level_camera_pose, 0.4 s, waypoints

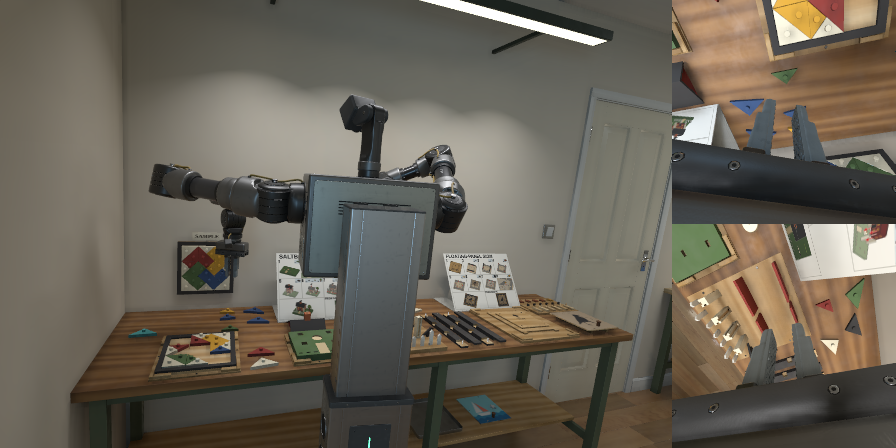R 200 299 1460, 0 100 -1, -15 1 99, 19. L -364 395 1256, 0 100 0, -99 0 11, 19. Base. Camera 1434, 1 14 99, 100 -8 0
R550575615500600499485501599019 L409599564500600500401500511019 B500500500

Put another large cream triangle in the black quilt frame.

R570602628500600500540500592019 L409599565500600500401500512019
